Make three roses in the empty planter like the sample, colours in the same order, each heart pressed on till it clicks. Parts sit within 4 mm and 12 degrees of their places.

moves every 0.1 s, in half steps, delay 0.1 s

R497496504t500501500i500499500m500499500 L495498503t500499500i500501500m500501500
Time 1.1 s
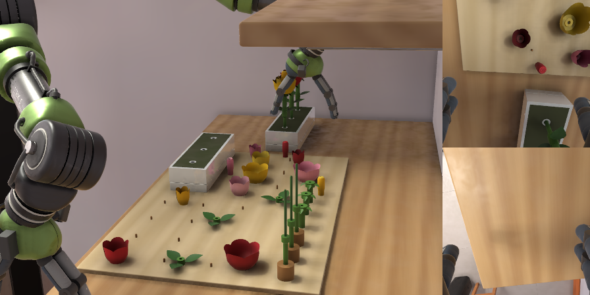C519 R435614430500600500596500471126t500425646i512574647m488574647e413524495 L547603626500600500404500529126t500575645i512426647m488426647e485516642

R495494496494502497500t500509500i500491500m500491500 L501496497497500495500t500491500i500509500m500509500
R491490484485504493500t500512500i500488500m500488500 L511496487496502489500t500488500i500512500m500512500
R478478473473506485500t500511499i500489499m500489499 L525492475494504476500t500489500i500511500m500511500
R460460465463510482500t500510499i500490499m500490499 L536484462490506465500t500489500i500511500m500511500
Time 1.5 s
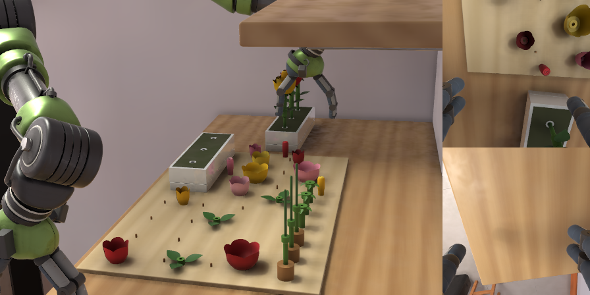C519 R435613428502600495595496470111t500435646i512563647m488563647e412526497 L548603625503600499405504530112t500565646i512436647m488436647e484518642

R452450467456518478500t500511500i500489500m500489500 L535472460487504455500t500489500i500511500m500511500
R456448474455532477500t500512500i500488500m500488500 L521456468487498450500t500489500i500511500m500511500
R465452482458542473500t500512500i500488500m500488500 L507444480486490449500t500489500i500511500m500511500
R472456490461554471500t500512500i500488500m500488500 L491440500486470453500t500489500i500511500m500511500
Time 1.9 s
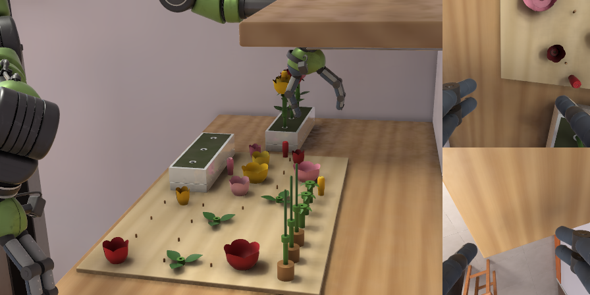C519 R428605422513595470589476461084t500449645i512550647m488550647e402539509 L554598618529595492409530530086t500552646i512449647m488449647e474529643

R478460498462564468500t500512500i500488500m500488500 L478442519485452460500t500489500i500511500m500511500
R483462507465570465500t500512500i500488500m500488500 L465448535485436472500t500489500i500511500m500511500
R487462518468574463500t500512500i500488500m500488500 L455456547485430481500t500489500i500512500m500512500
R496462530474574462500t500512500i500488500m500488500 L450464555484426488500t500488500i500512500m500512500
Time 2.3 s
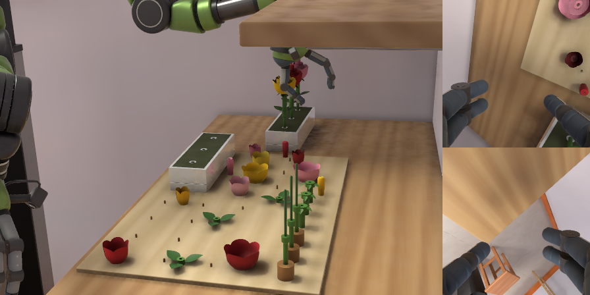C519 R424598421513581443558447438051t500465646i512534647m488534647e394547522 L550587622552585498415552496055t500537646i512464647m488464647e454543649

R504464541480574459500t500512500i500488500m500488500 L447470561485426493500t500488500i500512500m500512500
R514466551486574458500t500512500i500488500m500488500 L449474565482426496500t500487500i500513500m500513500
R523470558492576456500t500509497i500493498m500493498 L451476565481426499500t500495499i500504499m500504499
R532472567498576455500t500503500i500498500m500498500 L453480564480426502500t500482494i500514496m500514496
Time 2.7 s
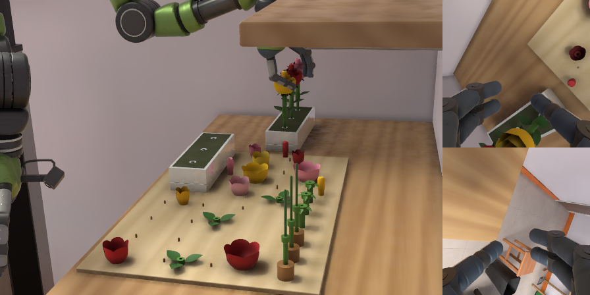C519 R426592428503573431512431428024t500480645i512520646m488520646e391551532 L542582632552584513427552455028t500523646i512478647m488478647e444548654

R539476576506576456500t500508498i500494499m500494499 L455480563481426503500t500496499i500503499m500503499
R548480588513574457500t500520492i500484495m500484495 L454482562481426506500t500485494i500512496m500512496
R553482597520574457500t500502500i500498500m500498500 L453482560480426509500t500505503i500499502m500499502
R558486607527570458500t500492503i500504502m500504502 L453484555476428511500t500494498i500505499m500505499
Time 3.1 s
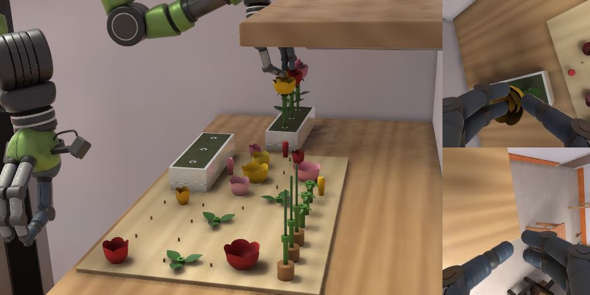C519 R433588440493576435469436429002t500492641i512511644m488511644e390552537 L535579642543587523449544426008t500511642i512486644m488486644e439550656

R561484612534566461500t500488505 L451484552477428512500t500508503i500495502m500495502
R564484618538560466500 L452482549475428513500
R562482619540554469500 L450480546475428513500
R561478620540548473500 L451476543474430514500
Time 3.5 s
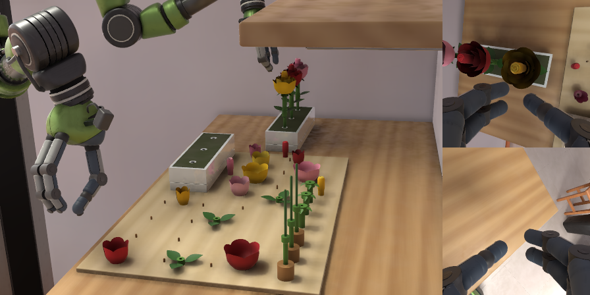C519 R444586460490588454431460439019t500481645i512518647m488518647e389553542 L526577651526593525483530406018t500518645i512483646m488483646e435551659

R558474619542542477500 L451474540472430515500
R555470618542536481500 L452468538470432516500
R553466617541530484500 L456464536471432514500
R545462608536524487500 L460462531473438513500
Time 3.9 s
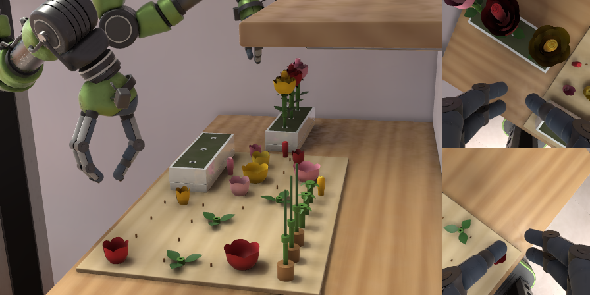C519 R455581483494598482413486453020t500481646i512518647m488518647e389553546 L517571658507599514526512404020t500519645i512482646m488482646e431552663

R536462594532520487500 L465462528475444509500
R525466575525514491500 L470464525479456507500
R516474555519510492500 L477468520483468502500
R507482533 L486478512491482500500
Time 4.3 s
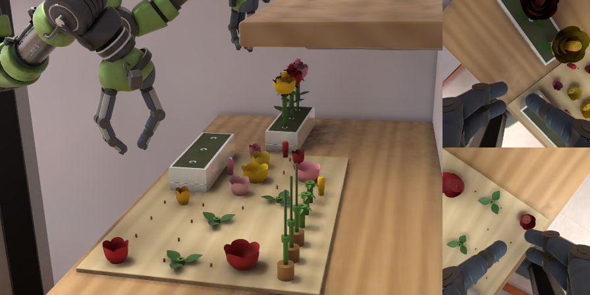C519 R461576497499600497408497460020t500481646i512518647m488518647e388553547 L512566662500600503551502414020t500519645i512482646m488482646e429553664

R501492515
R500496504502502499500
L497498499
L497498499500500500500
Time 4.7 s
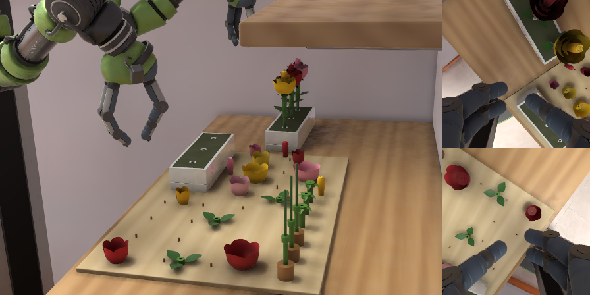C519 R461575500500600500408500462020t500481646i512518647m488518647e388554548 L511564662500600500555500417020t500519645i512482646m488482646e429553664

hold
hold
hold
R494498501 L495498503
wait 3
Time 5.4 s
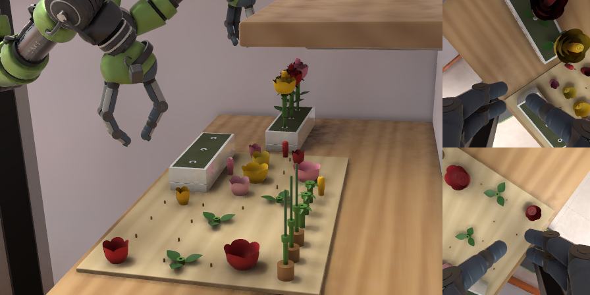C519 R461575500500600500407500462020t500481646i512518647m488518647e388554548 L511564662500600500555500417020t500519645i512482646m488482646e428553664

hold
B502496501
B509486504
B518473508
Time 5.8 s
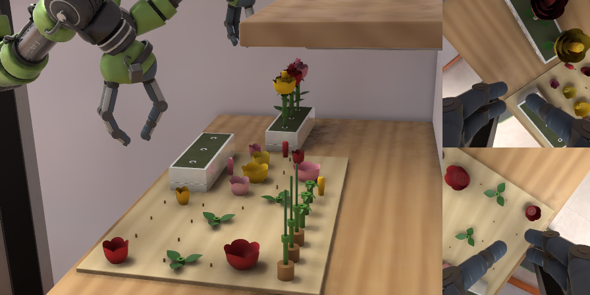C519 R461574499500600500407500462020t500481646i512518647m488518647e388554547 L511564662500600500555500417020t500519645i512482646m488482646e428553664

B524463511
B526461512
B523466510
B515477507
